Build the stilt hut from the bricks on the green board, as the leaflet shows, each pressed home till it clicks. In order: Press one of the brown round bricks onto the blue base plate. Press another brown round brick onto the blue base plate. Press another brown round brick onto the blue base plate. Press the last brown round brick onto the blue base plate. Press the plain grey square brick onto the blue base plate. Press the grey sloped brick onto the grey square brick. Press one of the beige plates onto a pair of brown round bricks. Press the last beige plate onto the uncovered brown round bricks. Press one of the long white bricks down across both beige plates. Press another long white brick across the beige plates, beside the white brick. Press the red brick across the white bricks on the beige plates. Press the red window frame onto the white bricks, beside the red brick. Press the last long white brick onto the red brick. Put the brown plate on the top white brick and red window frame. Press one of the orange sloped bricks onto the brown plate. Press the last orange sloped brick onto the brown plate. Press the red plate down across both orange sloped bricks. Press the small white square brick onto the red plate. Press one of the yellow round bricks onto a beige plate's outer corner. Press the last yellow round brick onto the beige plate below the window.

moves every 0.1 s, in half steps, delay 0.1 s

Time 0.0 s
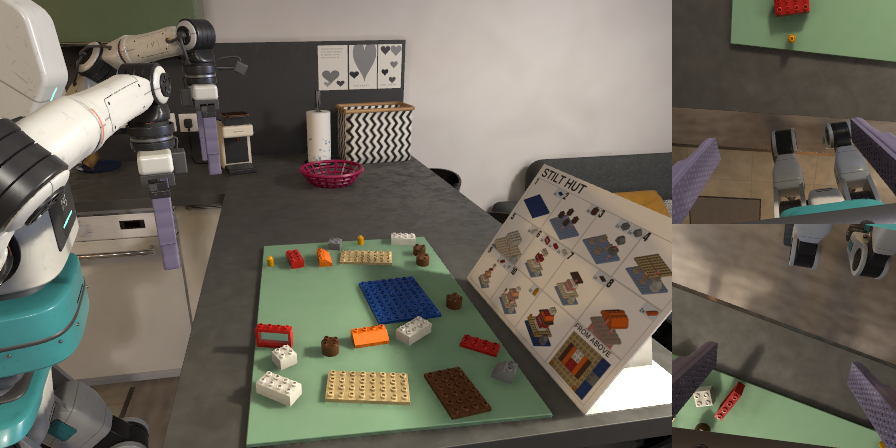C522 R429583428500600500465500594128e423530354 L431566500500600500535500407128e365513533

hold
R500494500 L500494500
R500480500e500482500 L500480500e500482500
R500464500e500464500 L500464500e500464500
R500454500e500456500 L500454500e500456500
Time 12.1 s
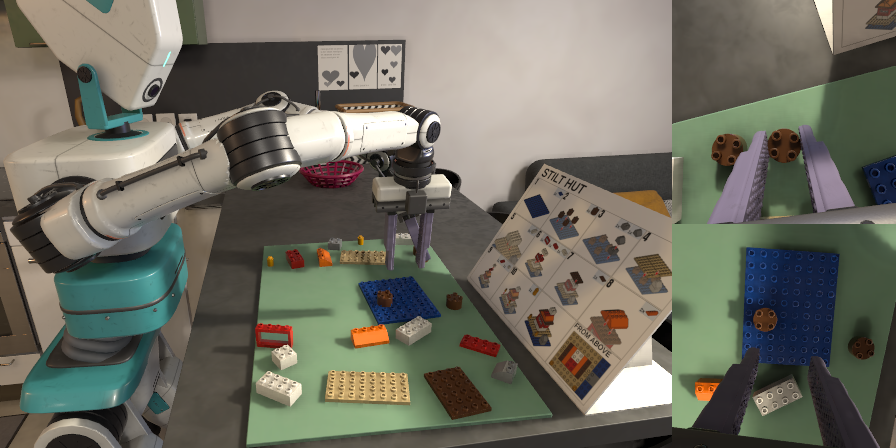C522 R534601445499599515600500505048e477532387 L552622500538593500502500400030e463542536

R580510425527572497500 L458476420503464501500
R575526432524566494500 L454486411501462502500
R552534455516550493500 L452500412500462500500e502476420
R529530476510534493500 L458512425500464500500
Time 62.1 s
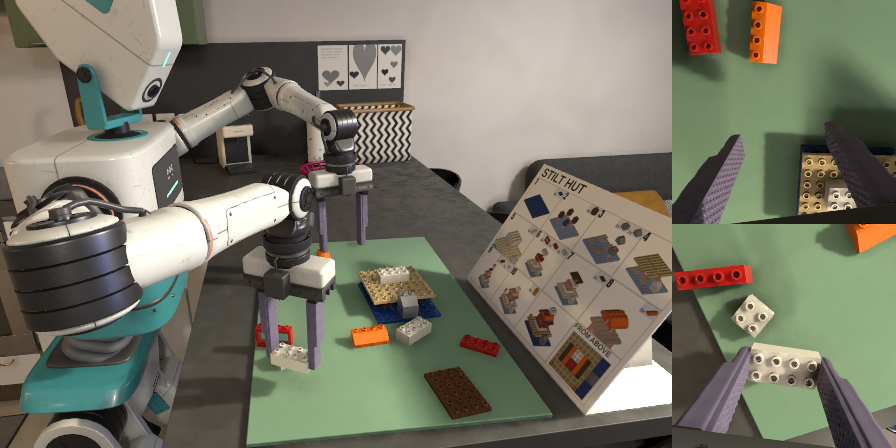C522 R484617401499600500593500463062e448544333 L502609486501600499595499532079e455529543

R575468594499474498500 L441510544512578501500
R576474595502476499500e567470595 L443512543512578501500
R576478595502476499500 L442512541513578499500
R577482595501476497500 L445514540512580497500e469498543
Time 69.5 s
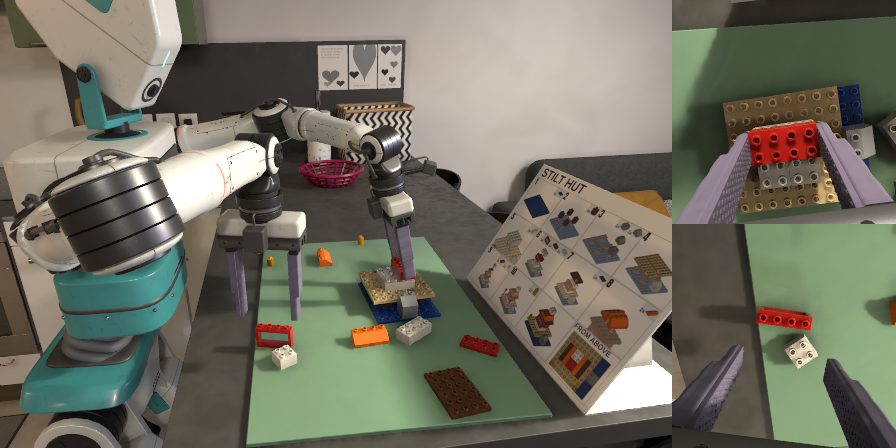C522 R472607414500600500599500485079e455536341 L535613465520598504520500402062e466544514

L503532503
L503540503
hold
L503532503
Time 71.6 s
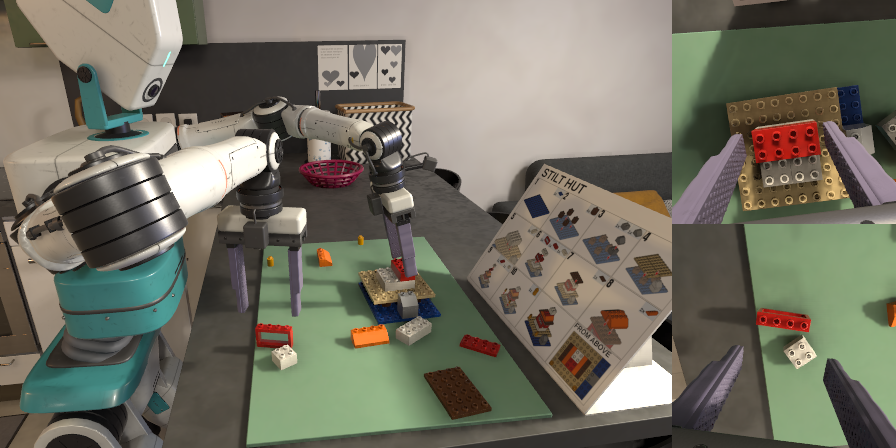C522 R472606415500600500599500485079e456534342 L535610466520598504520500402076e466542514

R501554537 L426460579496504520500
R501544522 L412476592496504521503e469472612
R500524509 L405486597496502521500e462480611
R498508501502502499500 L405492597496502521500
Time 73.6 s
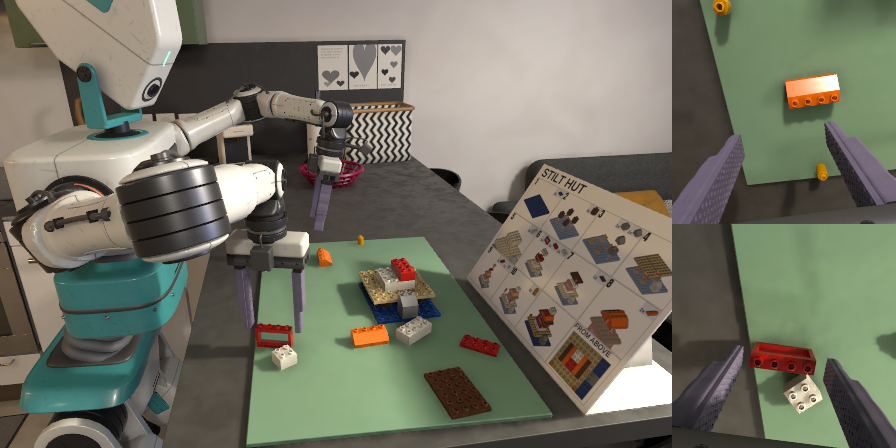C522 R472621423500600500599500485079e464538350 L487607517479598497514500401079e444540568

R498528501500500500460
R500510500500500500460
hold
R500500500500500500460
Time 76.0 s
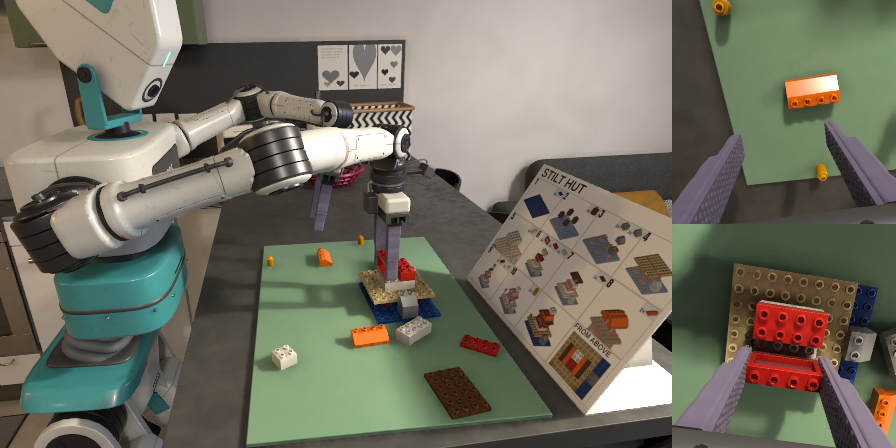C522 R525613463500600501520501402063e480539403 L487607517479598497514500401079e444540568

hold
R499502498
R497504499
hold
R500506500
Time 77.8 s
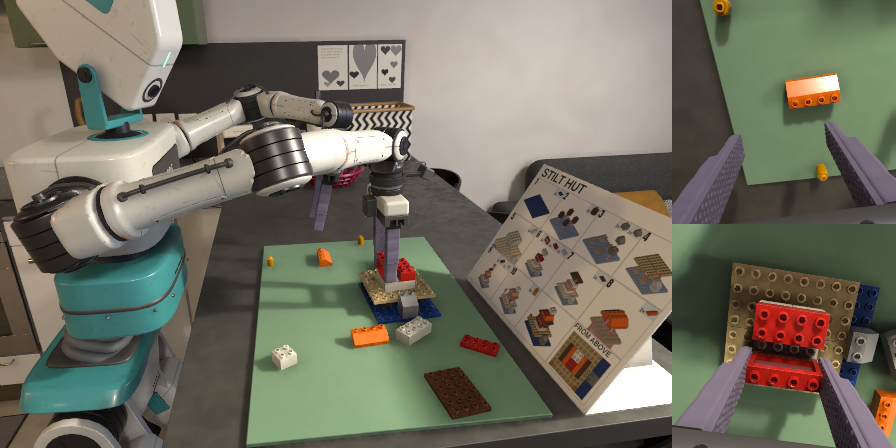C522 R525614463500600500520500402063e480539403 L487607517479598497514500401079e444540568

hold
hold
hold
R500498500
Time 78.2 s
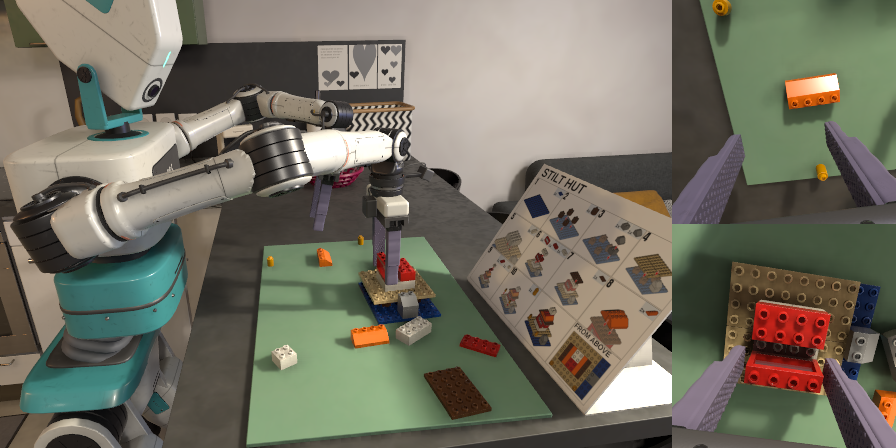C522 R525615463500600500520500402076e480540403 L487607517479598497514500401079e444540568

R500494500
R500480500
R500460500500502500500
R502438495499510498500
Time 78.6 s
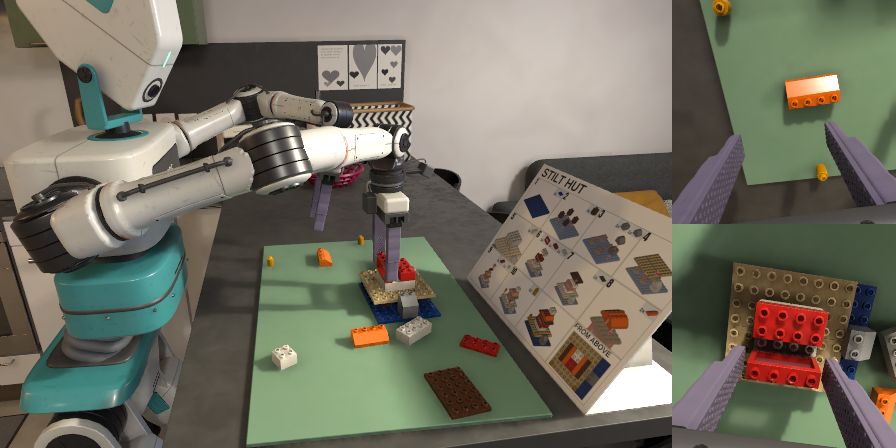C522 R525612463500600500520500402076e480539403 L487607517479598497514500401079e444540568

R507428482500524496500
R519450450500548491500
R528486420499568487500e488464440
R535520401498578486500
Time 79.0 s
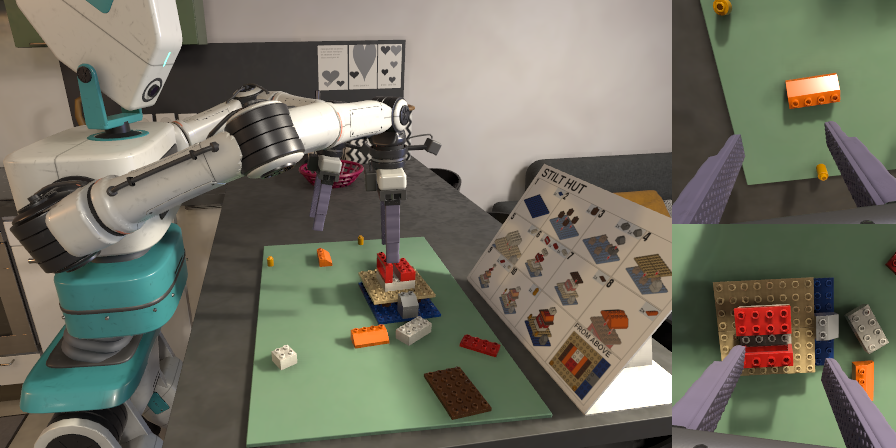C522 R527600455506600499493500400076e478532398 L487607518479598497514500401079e444540568

R536540399495578485500 L500500500
R532562405492576486500
R526574416492570488500
R517570444494550492500
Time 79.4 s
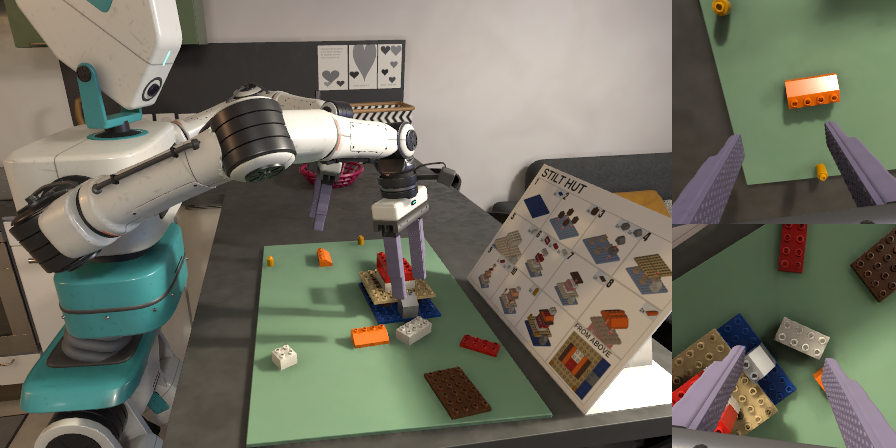C522 R534610434513599490440500420076e476529387 L487607517479598497514500401079e444540568

R507554473496530495500
R502530490497514499500
R502510499
hold
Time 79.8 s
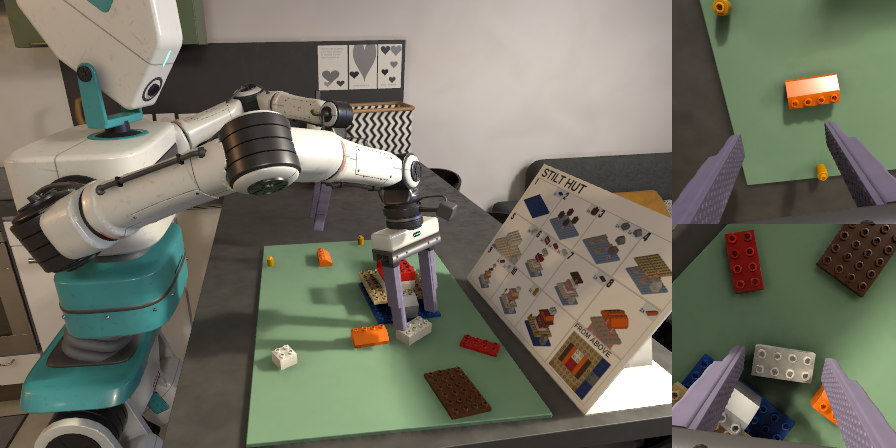C522 R536620428513598485425500434076e478533386 L487607517479598497514500401079e444540568

R498500501
hold
hold
R500512500
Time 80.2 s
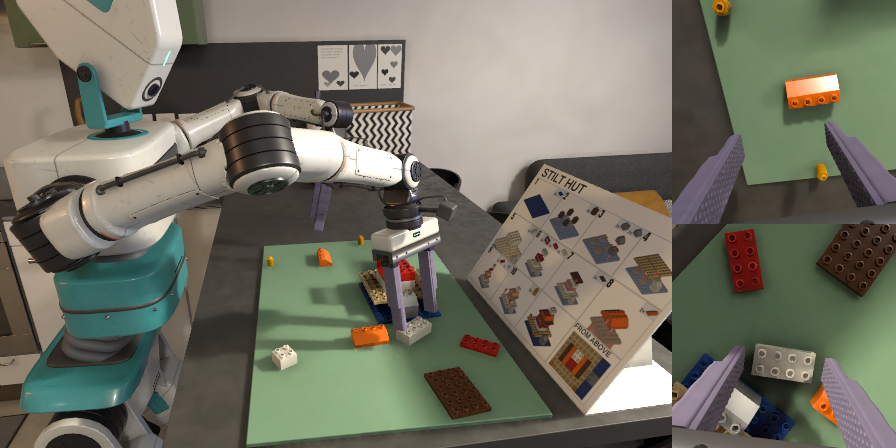C522 R536620429513598484425500434076e478533386 L487607517479598497514500401079e444540568

R500526500500502500500
R498532501e508524499
R498526501499502498460e506522495
R498514501499500498460
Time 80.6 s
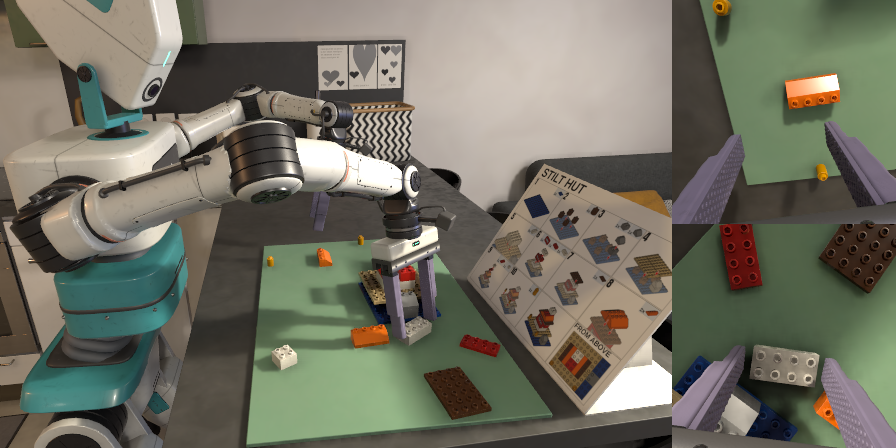C522 R535625429513598484424500435076e479536386 L487607517479598497514500401079e444540568

R500504500500500500460
hold
R500500500500500500460
R500500500500500500490
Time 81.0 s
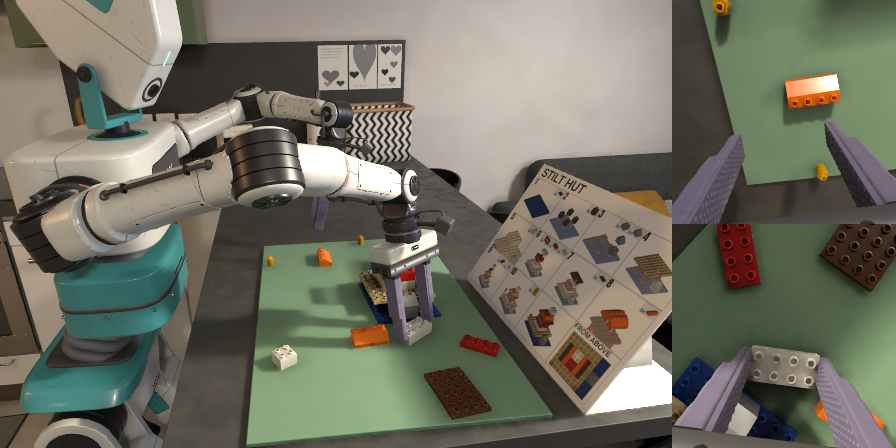C522 R535626429514598484424500435062e479537385 L487607517479598497514500401079e444540568

R500498500500500500490
R500482500500498500490
R500458504500494500500
R499428513500482500500
R500408529500468500500
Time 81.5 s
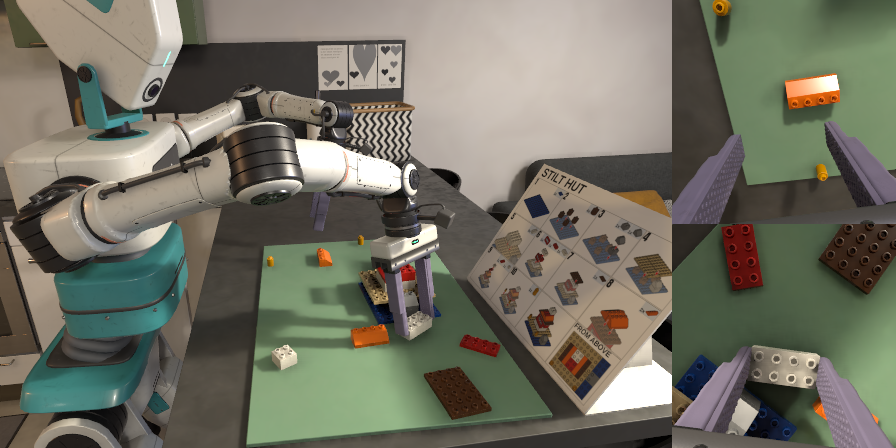C522 R535622429514598484426500433062e478535385 L487607517479598497514500401079e444540568

R499404557500452500500
R498414584500436500500
R499440601500426500500
R497470606500424500500
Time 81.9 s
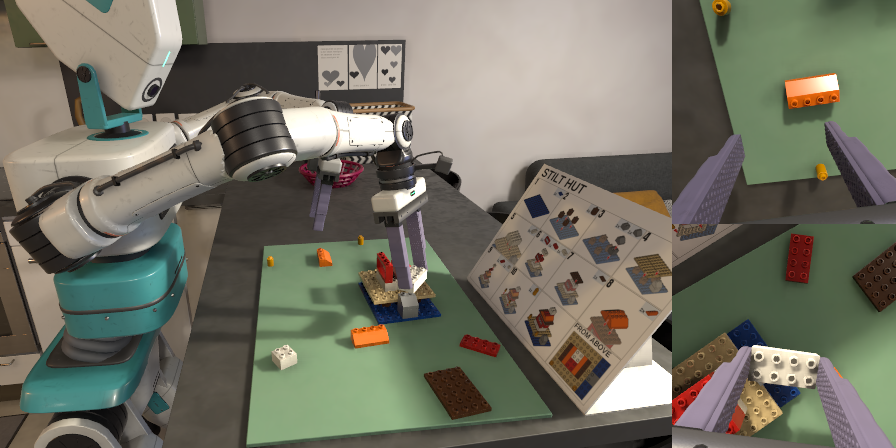C522 R535602441519598490453500412062e476529389 L487607517479598497514500401079e444540568

R497504600500426500500
R497526587502432499500
R498542555502450499500
R500542524502472499500
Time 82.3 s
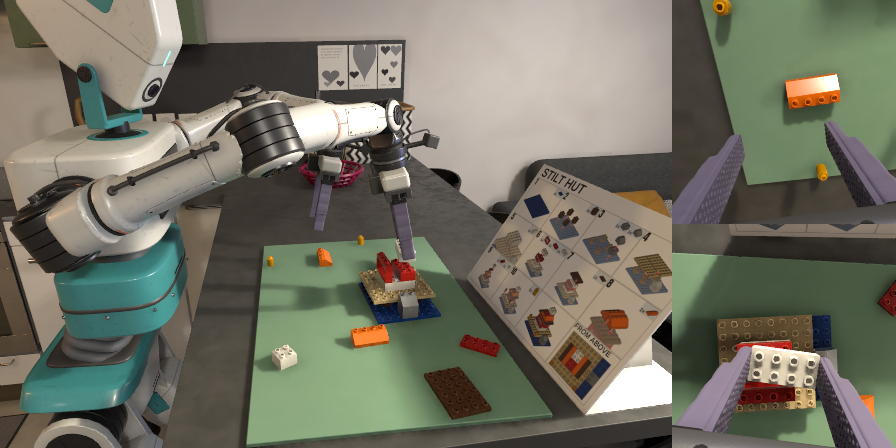C522 R535601462520598501506499400062e478532400 L487607517479598497514500401079e444540568

R501530506500488500500
R500516500
hold
hold
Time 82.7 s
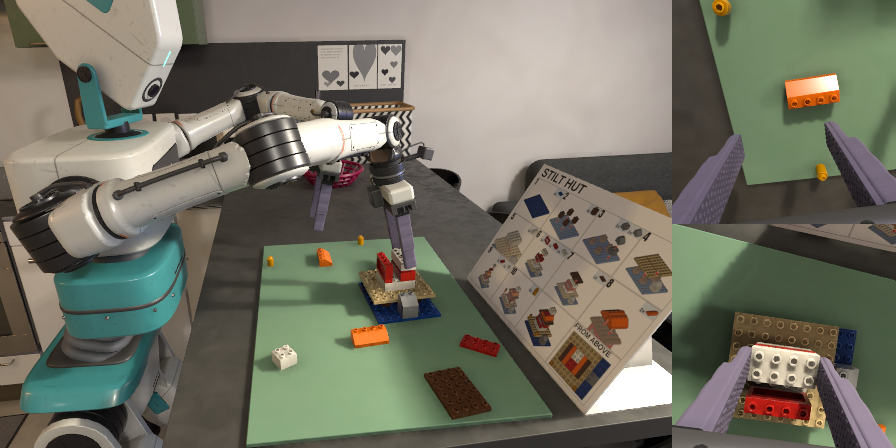C522 R535608465520598504520500402062e479536401 L487607517479598497514500401079e444540568

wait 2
R500512500
R500524500502500499500
R502532499
R502538499
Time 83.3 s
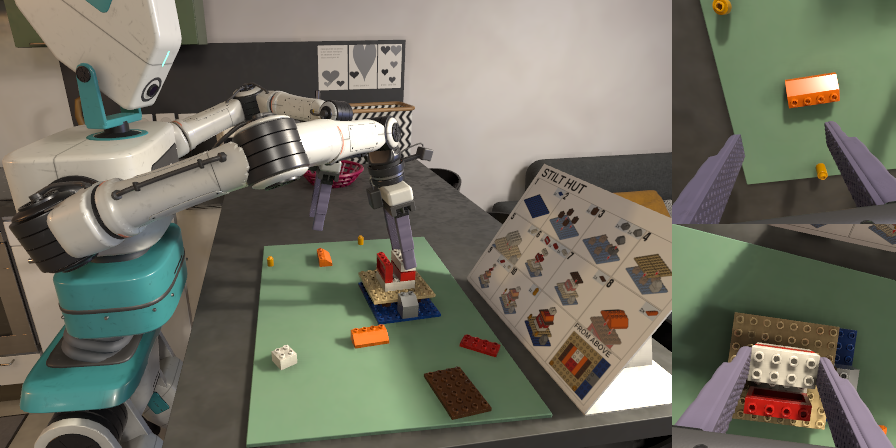C522 R535608465522598504520500402062e479536400 L486607517479598497514500401079e444540568

R503540501
R502532499
R500518500
R500504500
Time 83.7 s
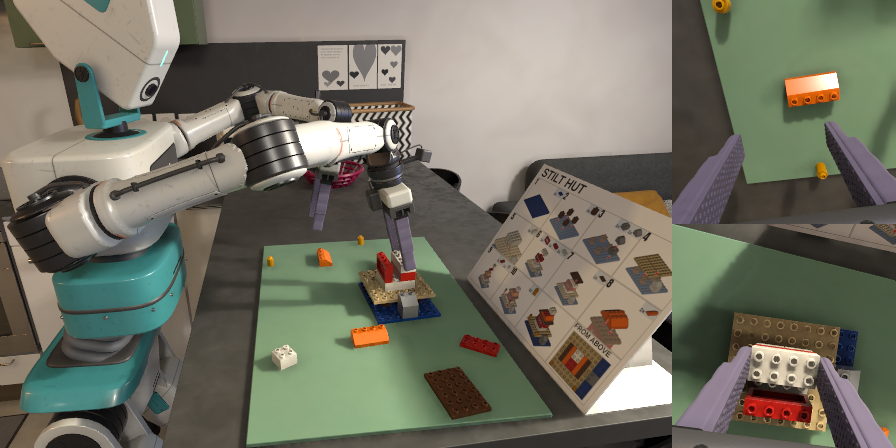C522 R535609465522597504520500402062e480537400 L486607517480598497514500401079e444540568

R500502500
hold
hold
hold
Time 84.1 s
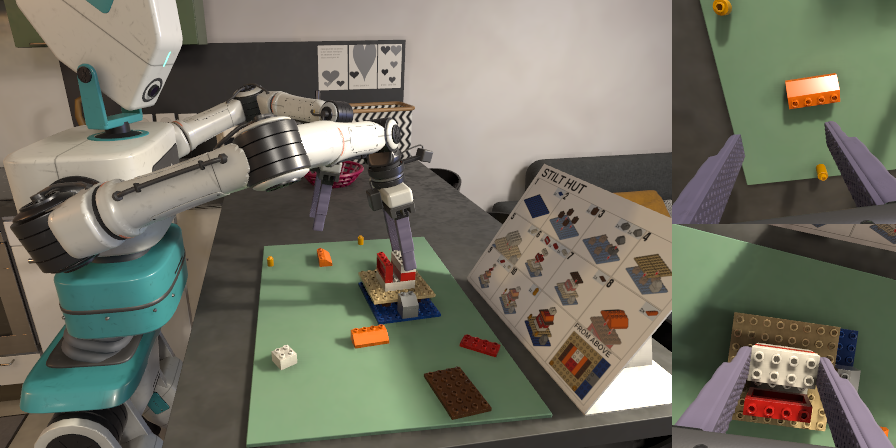C522 R535609465521598504520500402062e479536400 L487607517479598497514500401079e444540568

R500500500501500502514
hold
hold
hold
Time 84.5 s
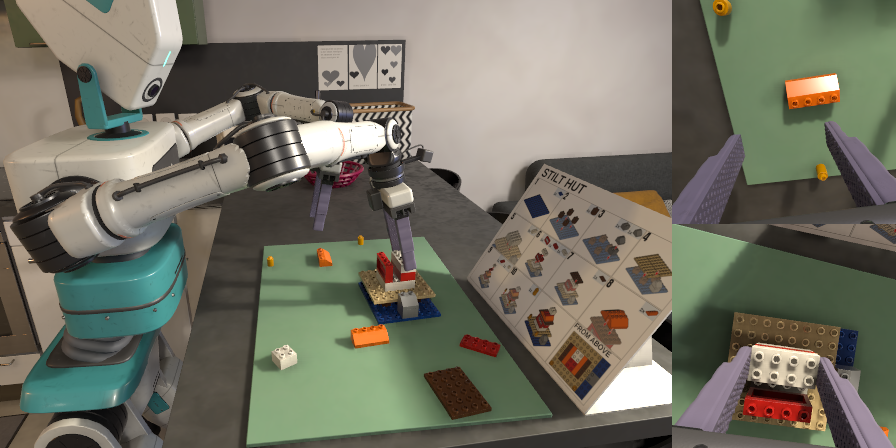C522 R535609465521598504520500402062e479536400 L487607517479598497514500401079e444540568

hold
hold
R500498500
R500482500 L503494492
R500464496498496501500 L508494483
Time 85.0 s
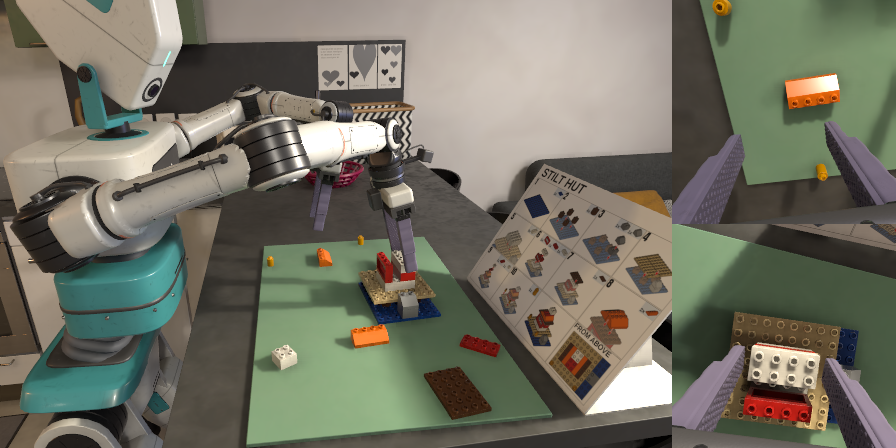C522 R535609465521598505520501402076e479536400 L487607517479598497514500401079e444540568

R504458474499474503500 L514524467
R509464446498450505500 L520560456
R515482410497436508500e500502428 L518568461
R517502387495428509503 L512554477
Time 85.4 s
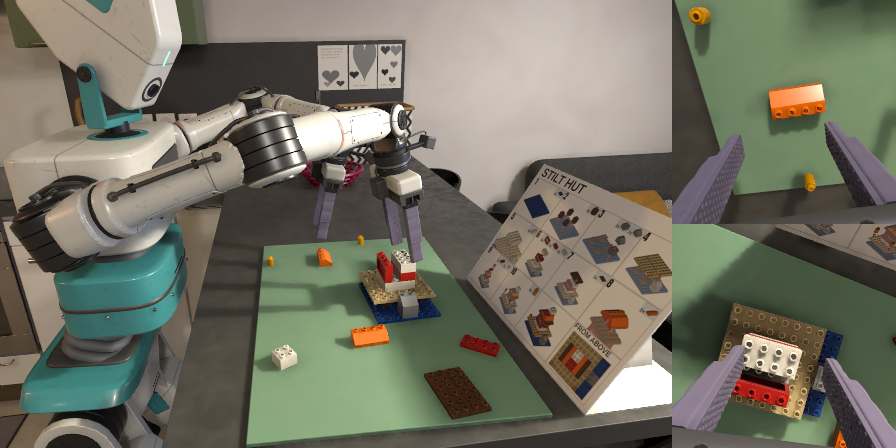C522 R536601459518598507538500407076e479534394 L489613511479598497514500401079e449542564

R518514378494428507500 L502528490
R517522376493432508500 L501508497
R519526375492432506500
R521530376491432504500 L500500500
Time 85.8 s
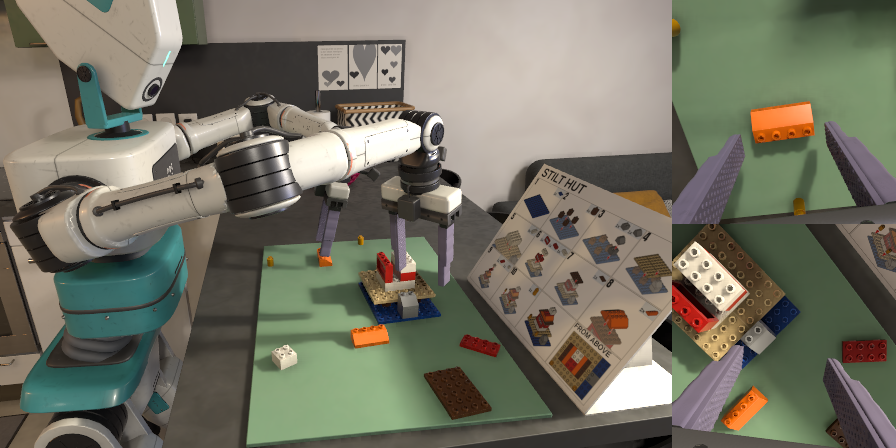C522 R539603434507599510579500439079e478539377 L491620508479598497514500401079e451545561

R521536376491434504500
R520542379490434502500
R519548386491432500500
R517552400491436500500
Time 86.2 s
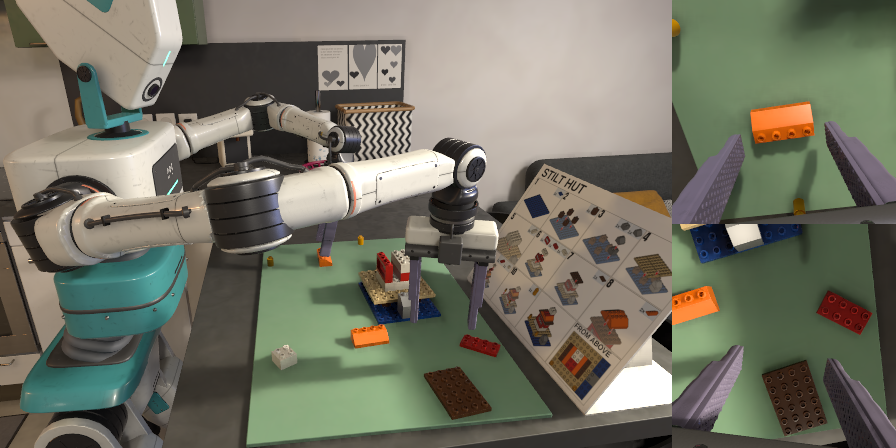C522 R543610407500600506599501484079e477545367 L491620508479598497514500401079e451545562

R514550433491448500500
R507542466493464499500
R503524488497482499500
hold
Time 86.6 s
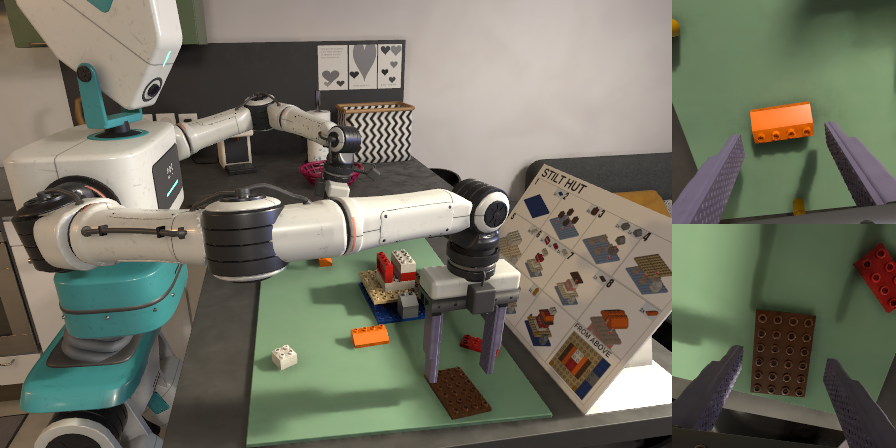C522 R546621391499600500597501523079e476551364 L491620508479598497514500401079e451545562

R500500500
hold
hold
R498514501
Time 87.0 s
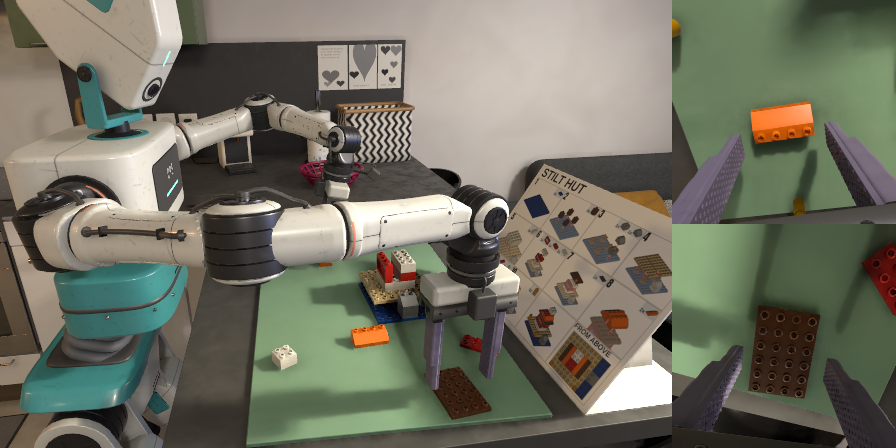C522 R546622391499600500597501525079e476551363 L491620508479598497514500401079e451545562

R496526502499500498500e498502495
R496532502
R499526503499500498460 L500500500
R498518501500500500460
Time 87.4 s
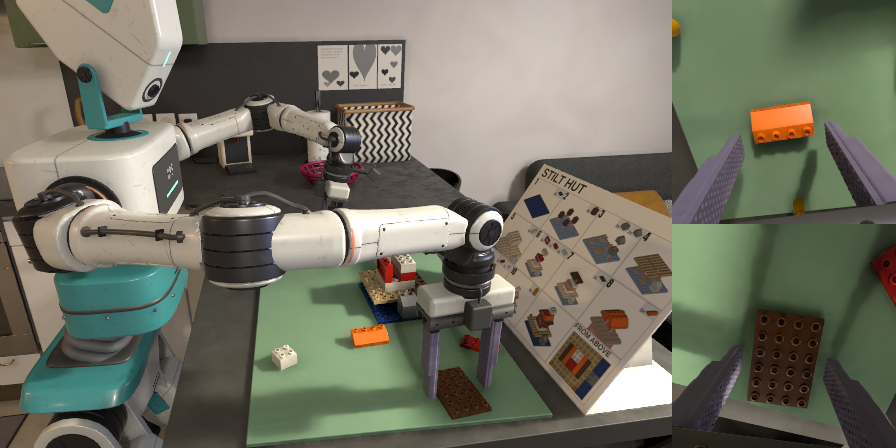C522 R545627391500600500597500525079e476552363 L491620508479598497514500401079e451545562

R500506500500500500460
hold
R500498500500500500460
R500500500500500500490
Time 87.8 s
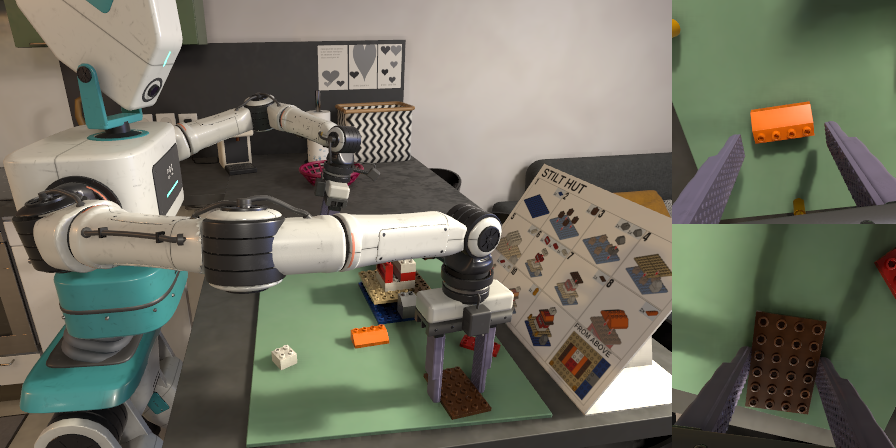C522 R545629391500600500597500525063e476553363 L491620508479598497514500401079e451545562

R500496500500500500490
R499482503500500500490
R499466512
R493450538500502500500
R485440568
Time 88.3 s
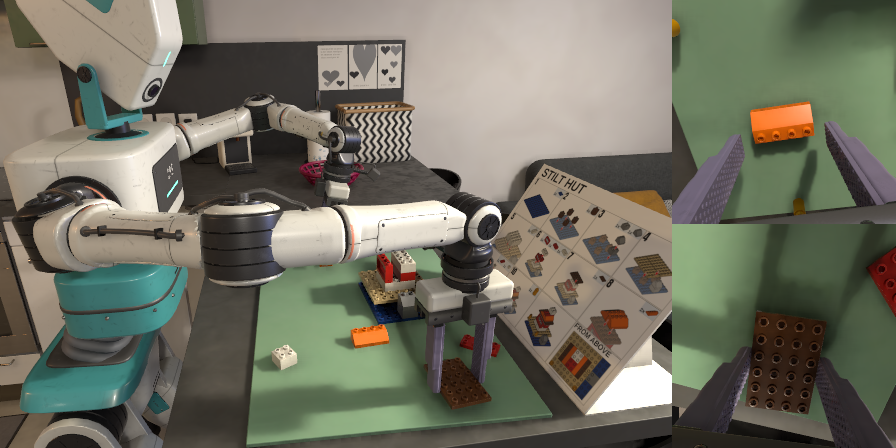C522 R545624393500600500597500525063e476552363 L491620508479598497514500401079e451545561

R480438592
R477444605500502500500
R475450612
R476454614501502502500
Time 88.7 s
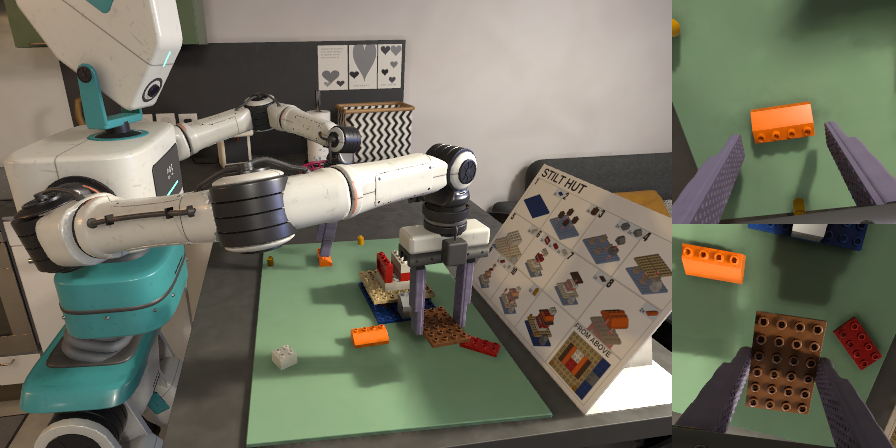C522 R541611414501600499597499524063e478545370 L491620508479598497514500401079e451545561

R474460614501502502500
R475464616500502500500e507476580
R476470618e501478585
R476476618500502500500
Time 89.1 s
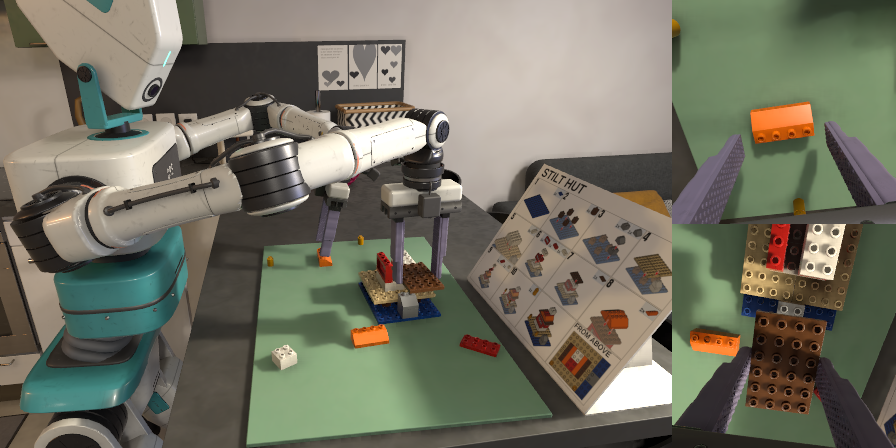C522 R535602439500600499598500522063e480540386 L491620508479598497514500401079e451545561

R476488614500504500500
R478502602
R486520567
R495530533502500499500
